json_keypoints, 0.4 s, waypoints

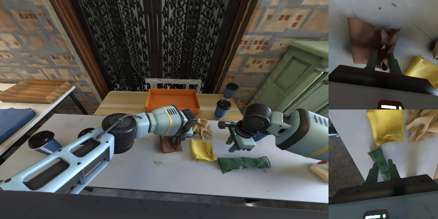R 419 -293 143, 0 0 -100, 100 -1 0, 28. L 500 -54 26, -2 17 -99, 10 -98 -17, 30. Base. Head 3 45. Camera 161 4 629, 71 4 -71, 5 -100 0
{"right": {"points": [419.0, -292.4, 263.3, 394.8, -292.3, 143.4, 442.8, -292.9, 143.3]}, "left": {"points": [502.1, -74.0, 144.5, 502.2, -78.8, 22.0, 497.0, -29.3, 30.5]}, "base": [0.0, 0.0, 0.000], "head": [0.054, 0.786]}

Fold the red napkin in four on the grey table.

{"right": {"points": [419.1, -292.3, 263.3, 394.9, -292.2, 143.4, 442.8, -292.8, 143.3]}, "left": {"points": [501.3, -73.4, 146.7, 503.1, -86.4, 24.6, 497.6, -34.7, 30.2]}, "base": [0.0, -0.1, 0.000]}
